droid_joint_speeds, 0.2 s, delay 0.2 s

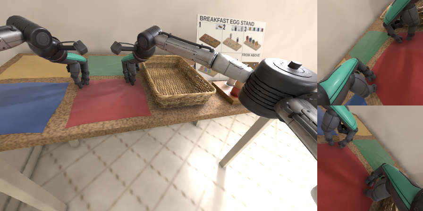R joints 116 26 -91 66 80 -57 21, 752 -83 816, 1 1 -100, 93 37 2, 11, tips 14 26 125, 24 52 126, 6 53 125, -10 40 66, -21 39 60. L joints 113 28 -86 67 77 -58 20, 754 96 816, 2 -1 -100, -93 37 -3, 12, tips 15 -23 124, 24 -51 126, 6 -49 126, -10 -40 66, -21 -39 59. Torso joints 81. Base. Head -18 20. Camera 250 -29 1106, 71 -29 -65, -29 -95 11

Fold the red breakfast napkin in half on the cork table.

[0.00, 0.01, 0.00, 0.02, 0.00, 0.00, 0.01, 1.00, 0.009, 0.072, -0.018, -0.010, -0.023, -0.010, 0.000, -0.010, -0.014, 0.000, 0.000, -0.010, -0.001, -0.001, -0.005, 0.00, 0.01, 0.00, 0.02, 0.00, 0.00, 0.01, 1.00, 0.010, -0.097, -0.045, -0.013, 0.044, -0.025, -0.001, 0.046, -0.026, 0.000, 0.000, -0.005, 0.005, 0.000, -0.011, 0.000, 0.000, 0.000, 0.00, 0.00, 0.00]
